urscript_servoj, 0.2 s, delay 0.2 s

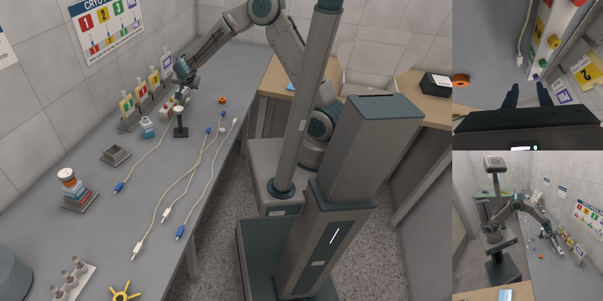R joints -40 39 24 102 -86 50 -41, 494 443 91, 72 2 -70, 19 96 22, 37. Torso joints 514. Base. Camera -594 397 711, 72 -9 -69, -10 -99 3
servoj([-0.6968, 0.6864, 0.4265, 1.7808, -1.5076, 0.8779, -0.7210])
rq_move(169)
set_torso([0.514])
set_base([0.000, 0.000, 0.0000])

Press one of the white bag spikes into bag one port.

servoj([-0.7226, 0.7641, 0.3925, 1.7826, -1.5769, 0.8684, -0.6110])
set_base([0.000, 0.000, -0.0005])
